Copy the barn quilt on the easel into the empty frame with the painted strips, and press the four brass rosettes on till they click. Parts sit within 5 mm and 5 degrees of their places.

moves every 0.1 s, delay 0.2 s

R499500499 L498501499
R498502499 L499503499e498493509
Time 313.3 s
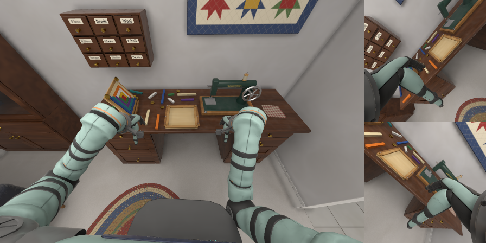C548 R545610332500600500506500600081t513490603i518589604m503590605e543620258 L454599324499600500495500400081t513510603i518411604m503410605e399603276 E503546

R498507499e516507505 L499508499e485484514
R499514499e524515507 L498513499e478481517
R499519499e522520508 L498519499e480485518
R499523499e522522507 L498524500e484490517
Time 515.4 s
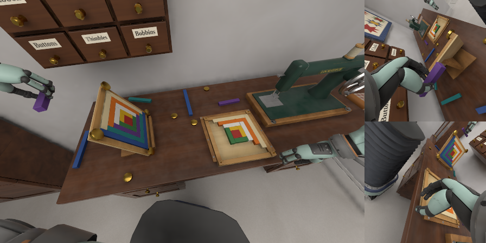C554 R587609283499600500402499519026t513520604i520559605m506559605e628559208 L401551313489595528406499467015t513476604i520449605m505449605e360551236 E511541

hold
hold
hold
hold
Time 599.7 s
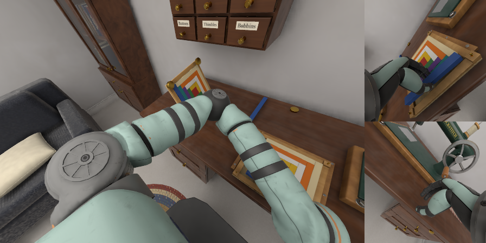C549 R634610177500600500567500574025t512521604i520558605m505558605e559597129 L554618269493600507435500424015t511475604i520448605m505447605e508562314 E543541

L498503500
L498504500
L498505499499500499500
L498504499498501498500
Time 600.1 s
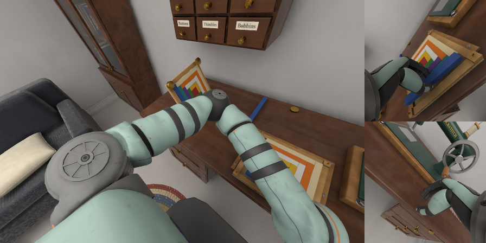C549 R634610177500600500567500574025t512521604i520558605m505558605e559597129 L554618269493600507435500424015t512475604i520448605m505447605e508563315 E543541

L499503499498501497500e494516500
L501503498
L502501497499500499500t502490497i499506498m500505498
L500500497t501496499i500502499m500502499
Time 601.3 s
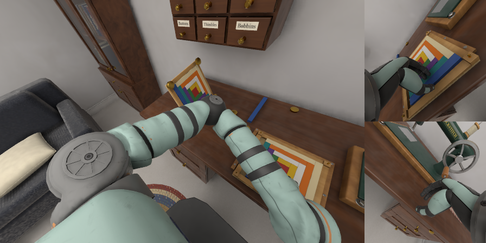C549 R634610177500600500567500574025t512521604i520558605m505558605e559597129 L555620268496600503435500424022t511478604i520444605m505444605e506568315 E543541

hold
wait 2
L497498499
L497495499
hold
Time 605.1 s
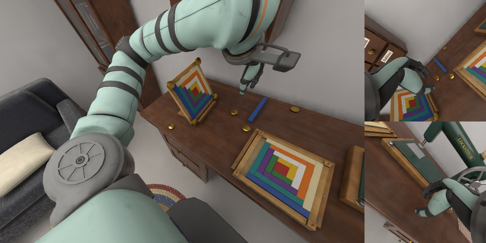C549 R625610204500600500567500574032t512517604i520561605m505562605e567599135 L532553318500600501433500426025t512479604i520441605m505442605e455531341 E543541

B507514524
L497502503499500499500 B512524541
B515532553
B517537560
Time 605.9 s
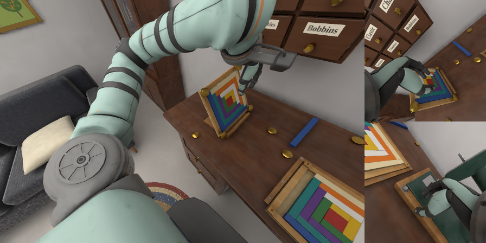C549 R625609205500600499567500574032t512517604i520561605m505562605e568599136 L532553318500600500433500426025t512479604i520441605m505442605e455532342 E543541

B507513524
hold
hold
hold
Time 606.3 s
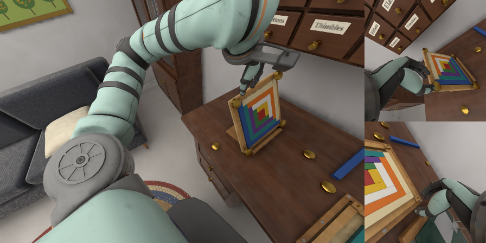C550 R626609204500600499567501574032t512517604i520561605m505562605e568599135 L533553318500600500433500426025t512479604i520441605m505442605e456531340 E543541

hold
hold
hold
hold
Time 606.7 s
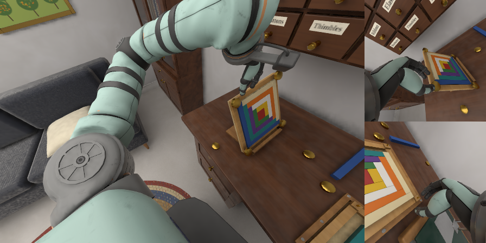C549 R625610205500600500567500574032t512517604i520561605m505562605e567599137 L532553318500600500433500426025t512479604i520441605m505442605e455531342 E543541

hold
hold
L498501501
E496500
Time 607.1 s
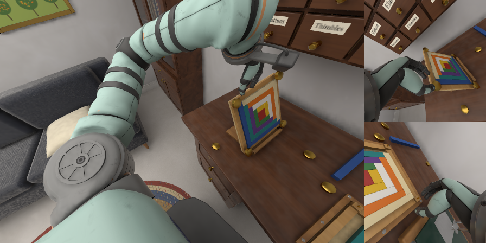C549 R625610205500600500567500574032t512517604i520561605m505562605e568599136 L532553318500600500433500426025t512479604i520441605m505442605e455531342 E543541

E481500
E456500
E426500
L498501499 E398500
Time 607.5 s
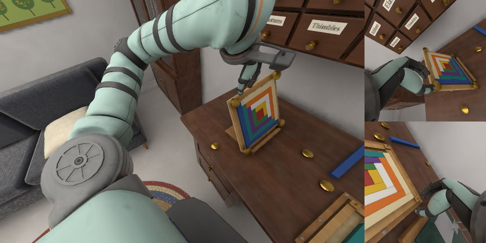C550 R626609210500600500563500577032t512517604i520561605m505562605e572599139 L528553320500600500436500423025t512479604i520441605m505442605e450531340 E541541

E373500
E354500
E342500
E338500
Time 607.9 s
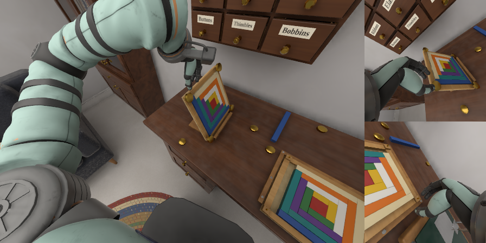C553 R622609268500600500523500597032t512517604i520561605m505562605e604598180 L486552323500600500476500403025t512479604i520441605m505442605e407530308 E514541

E342500
E353500
E371500
E395500
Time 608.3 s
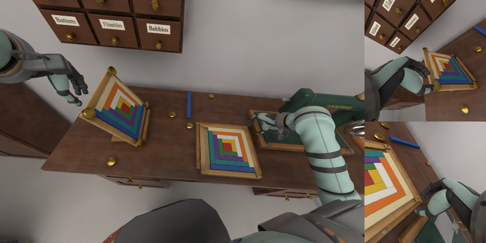C553 R578609331500600500464500593032t512517604i520561605m505562605e613599249 L434552299500600500536500407025t512479604i520441605m505442605e378531241 E479541

E424500
E456500
hold
hold
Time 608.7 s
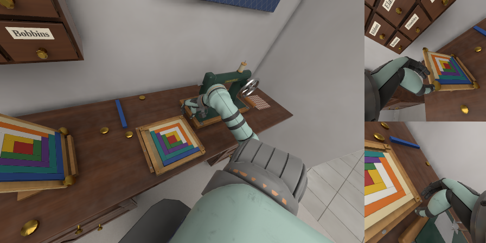C549 R519610356500600500424500564032t512517604i520561605m505562605e590600301 L409554260500600500576500435025t512479604i520441605m505442605e387532182 E450541

hold
hold
hold
hold
R497497498500496500500
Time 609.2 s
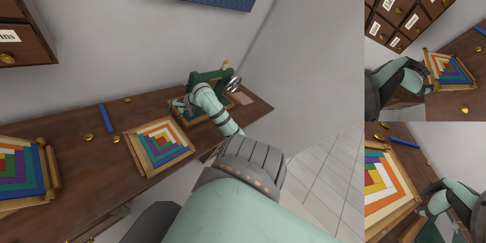C548 R510611357500600500419500559032t512517604i520561605m505562605e584600307 L407554254500600500581500441025t512479604i520441605m505442605e391532174 E446541

R490495498500492500500
R476494498500487500500
R462495497500483500500
R452497496500481500500e461500531
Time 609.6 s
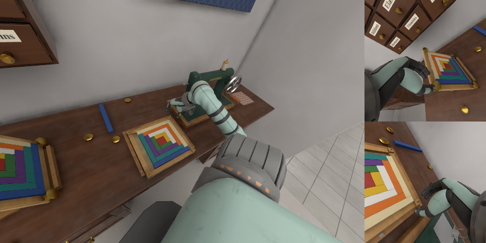C548 R507609357500600500414500551032t512517604i520561605m505562605e583599310 L407554254500600500581500441025t512479604i520441605m505442605e391532174 E446541

R447498496500480501500e453502530
R446498496501480501500e450501527
R446499496501480501500e448500523
R445500495500480501500e444499519
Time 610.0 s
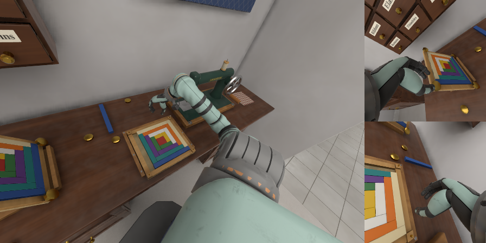C548 R485608356501600500403501524032t512517604i520561605m505562605e569597323 L407554254500600500581500441025t512479604i520441605m505442605e391532174 E446541

R445500495500480501500e442499515
R445501495500480501500e440498510
R445502495500480501500e439495505
R446504496501480501500e439492501
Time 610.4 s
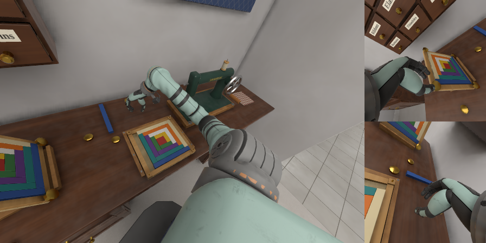C548 R461608355501600500400501494032t512517604i520561605m505562605e547596331 L407554253500600500581500441025t512479604i520441605m505442605e391532174 E446541

R448506495501481501500e440490497
R452509495500482501500
R458512496500483501500
R469515496501486501500
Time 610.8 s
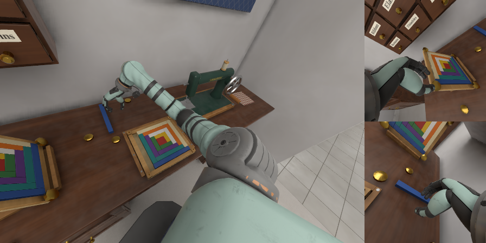C548 R438611354501600500407501464032t512517604i520561605m505562605e522593333 L407554253500600500581500441025t512479604i520441605m505442605e391532174 E446541

R479517495501489501500
R490514496501492501500
R497510497501496501500
R500505497
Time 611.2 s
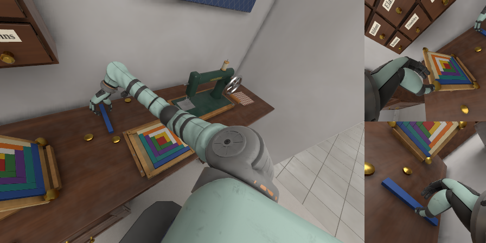C548 R425617354500600500416500446032t512517604i520561605m505562605e505588330 L407554253500600500581500441025t512479604i520441605m505442605e392532174 E446541

hold
R501500498500500500500
hold
hold
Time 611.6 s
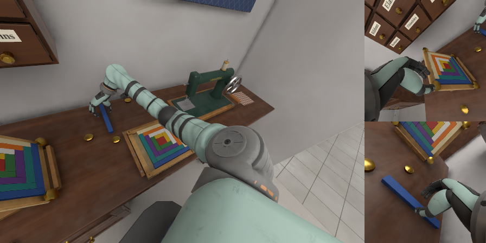C548 R424620354500600500417500444032t512517604i520561605m505562605e503588329 L407554253500600500581500441025t512479604i520441605m505442605e391532174 E446541

R502503498
R503507498501499500500
R503510497
R502511497
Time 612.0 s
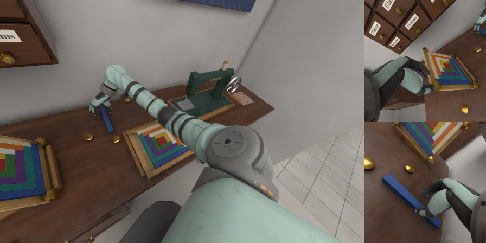C548 R425621354500600500417500444032t512517604i520561605m505562605e503588329 L407554253500600500581500441025t512479604i520441605m505442605e391532174 E446541

R501509498
R501505498
hold
hold
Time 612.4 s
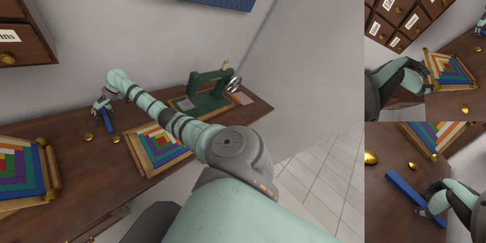C548 R425625354500600500418500443032t512517604i520561605m505562605e503589328 L407554253500600500581500441025t512479604i520441605m505442605e391532174 E446541

Rt501503500i500498500m500497500
Rt501508500i500493500m500491500
Rt501502500i500498500m500499500
Rt501506499i500498500m500497499
Rt500502500i500497500m500496500
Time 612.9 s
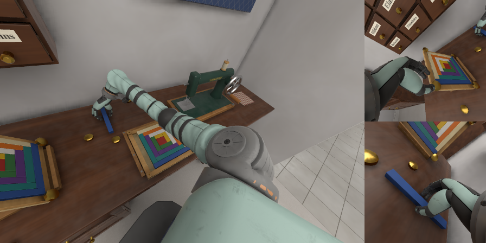C548 R425625354500600500418500443024t513521604i520558605m506557606e503589328 L407554253500600500581500441025t512479604i520441605m505442605e391532174 E446541

Rt500503500m500495500
Rt499502500i500496500m500496500
Rt499498500i500496500m500500499
Rt500504499i500499500m500497499
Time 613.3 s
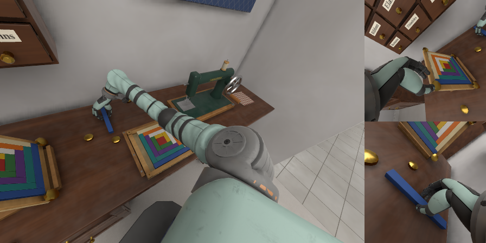C548 R425625354500600501418500443018t513524604i520555605m506554606e503589328 L407554253500600500581500441025t512479604i520441605m505442605e391532174 E446541

Rt501511497i499497499m500495498
Rt502517495i499495498m499492497
Rt501515496
Ri499493498m499492497
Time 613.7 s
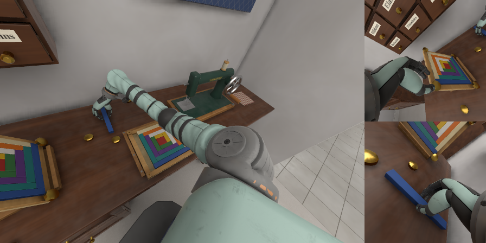C548 R425625354500600501418500443016t513525604i520554605m506553605e503589328 L407554253500600500581500441025t512479604i520441605m505442605e391532174 E446541

hold
hold
Rm500492497
Re499489507
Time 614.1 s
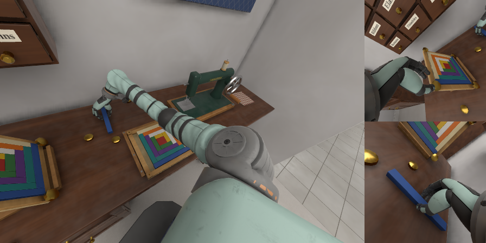C548 R425625354500600501418500443015t513525604i519553605m505553605e503589328 L407554253500600500581500441025t512479604i520441605m505442605e391532174 E446541

Re503483513
Re504480515
R502500498e502479514
Re500478512
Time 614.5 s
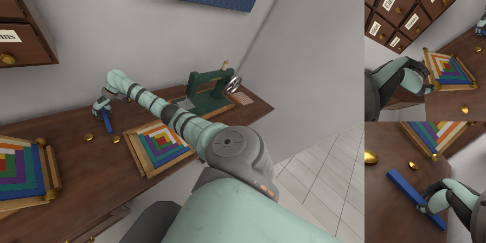C548 R425625353500600501418500443015t513525604i519553605m505552605e505587331 L407554253500600500581500441025t512479604i520441605m505442605e391532174 E446541

Re498478510
Re496479508
Re494480506
Re493485503
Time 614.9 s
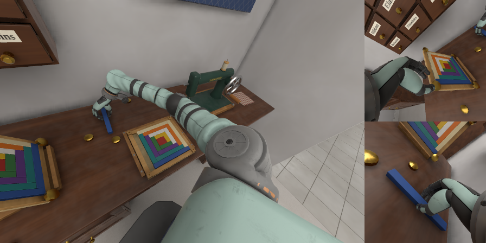C548 R425625353500600501418500443015t513525604i519553605m505552605e510575338 L407554253500600500581500441025t512479604i520441605m505442605e391532174 E446541

hold
hold
R502492497
R505484496
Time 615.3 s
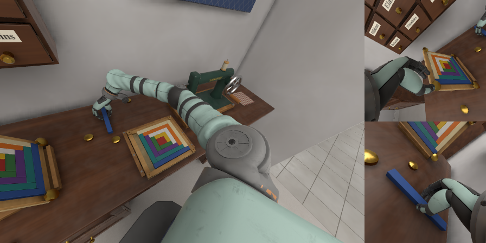C548 R425625353500600501417500443015t513525604i519553605m505552605e510571340 L407554253500600500581500441025t512479604i520441605m505442605e391532174 E446541

R514476492499500500500
R524473485
R536482478498499499500
R545494472e543493509
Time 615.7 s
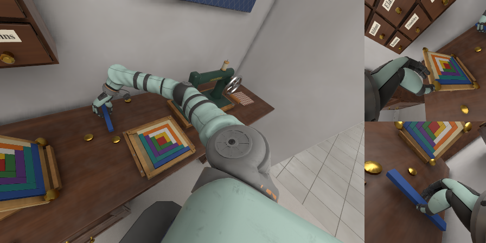C548 R429617351500600500417500444015t513525604i519553605m505552605e515568342 L407554253500600500581500441025t512479604i520441605m505442605e392532174 E446541

R548500468497499499500e545493506
R548501464496499499500e543493502
R547499462496499498500
R546497460497498498500
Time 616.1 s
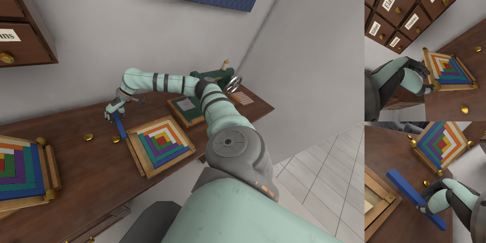C548 R448614339500600497418499443015t513525604i519553605m505552605e535563347 L407554253500600500581500441025t512479604i520441605m505442605e391532174 E446541

R545496459497498498500
R542497460497498497500
R536499465498498497500
R528502471498499498500
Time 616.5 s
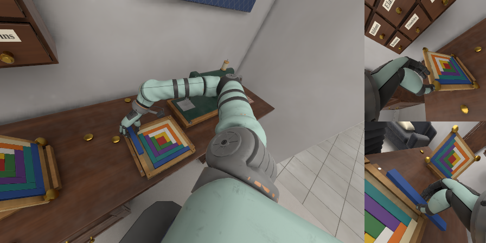C548 R468613322503600494419498441015t513525604i519553605m505552605e554555346 L407554253500600500581500441025t512479604i520441605m505442605e391532174 E446541

R517506481498499498500
R509508489
hold
R501502497
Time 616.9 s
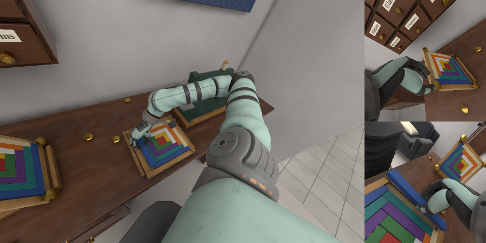C548 R479614312505599491420499440015t513525604i519553605m505552605e562550344 L407554253500600500581500441025t512479604i520441605m505442605e391532174 E446541

hold
hold
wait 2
R499501498
hold
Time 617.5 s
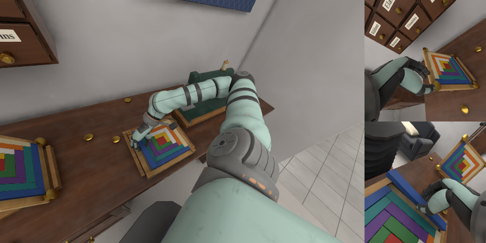C548 R479615312506599491420499439015t513525604i519553605m505552605e562550343 L407554253500600500581500441025t512479604i520441605m505442605e391532174 E446541

hold
R498504498t500514496i500494499
R497507499501500500500
R498507499
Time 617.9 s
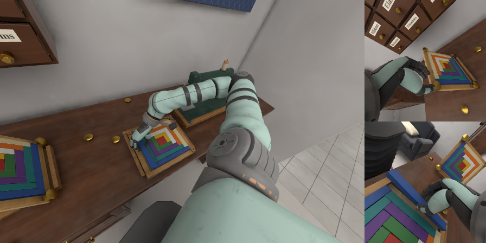C548 R479615312506599491420499439015t513525604i519553605m505552605e562550343 L407554253500600500581500441025t512479604i520441605m505442605e391532174 E446541

R500506498
R501504498
R501502499501501500500
hold
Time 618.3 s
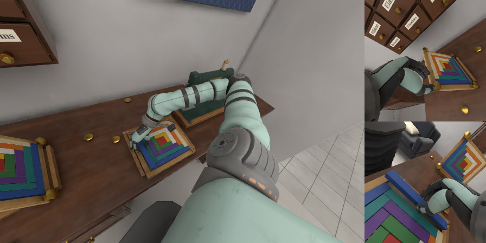C548 R478618312506599492420500439015t513525604i520553605m505552605e561553344 L407554253500600500581500441025t512479604i520441605m505442605e391532174 E446541

R501500498500501500500
R501502498500501500500
R500504498
R500505498501500500500
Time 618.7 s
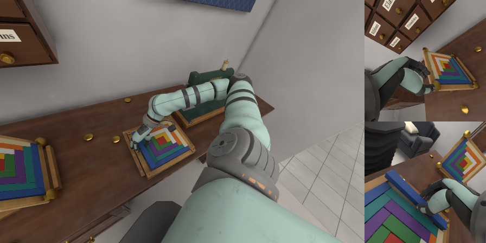C548 R479618312506599492420500441015t513525604i520553605m505552605e561552344 L407554253500600500581500441025t512479604i520441605m505442605e391532174 E446541

R500505498502500501500
R500505498502499501500
R500504499502499501500
R499502500502500501500
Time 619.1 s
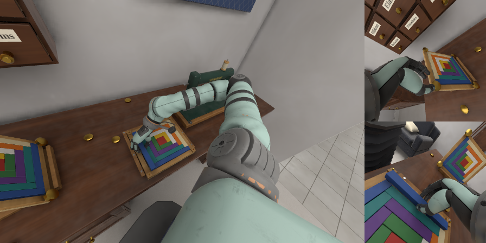C548 R479620312505600493420500441015t513525604i520553605m505552605e562553343 L407554253500600500581500441025t512479604i520441605m505442605e391532174 E446541

R498501501t500511497i499496499m500494498
R499501501t500504499i500498499m500498499
Rt500499500i500501500m500501500
Rt499498500i500501500m500501500
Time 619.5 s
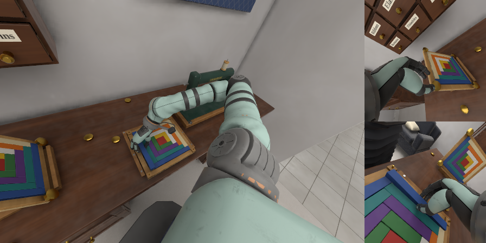C548 R478621313504600495420500440015t513525604i520553606m506553605e561554344 L407554253500600500581500441025t512479604i520441605m505442605e391532174 E446541

Rt499498500i500502500m500502500
Rt499497500i500502500m500502500
Rt500497500i500503500m500503500
hold
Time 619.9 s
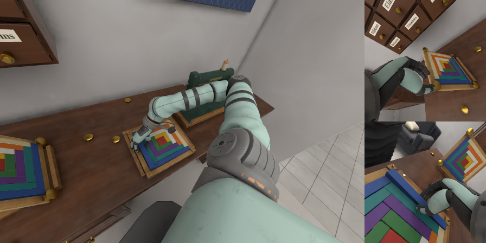C548 R478621314504600495420500440020t513523604i520556606m506555605e561554344 L407554254500600500581500441025t512479604i520441605m505442605e391532174 E446541

Ri500502500
Rm500501500
hold
R499501497m500501500
R499500497
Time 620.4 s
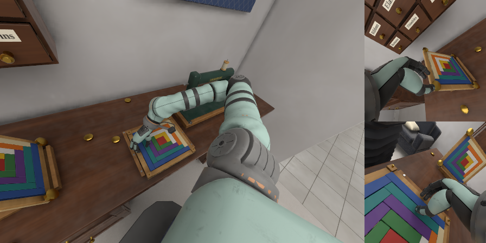C548 R478621314504600495420500440025t513521604i521558606m506558605e561554344 L407554253500600500581500441025t512479604i520441605m505442605e391532174 E446541

R500498497
R500496497
hold
hold
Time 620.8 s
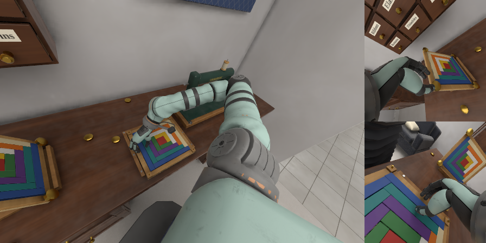C548 R478620313504600495420500440025t513521604i521558606m506558605e561554344 L407554253500600500581500441025t512479604i520441605m505442605e391532174 E446541

R500500498
hold
R500499498
R499495498
R497489499
R487484502501500501500
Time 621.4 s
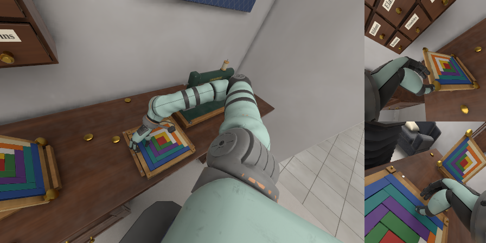C548 R478619313504600495420500440025t513521604i521558606m506558605e561553344 L407554253500600500581500441025t512479604i520441605m505442605e391532174 E446541

R475482507t500497500i499502500m500502500
R464488511501501502500t500492500i499508500m500508500
R457497513501502503500t500490500i500510500m500510500
R457504513501502503500
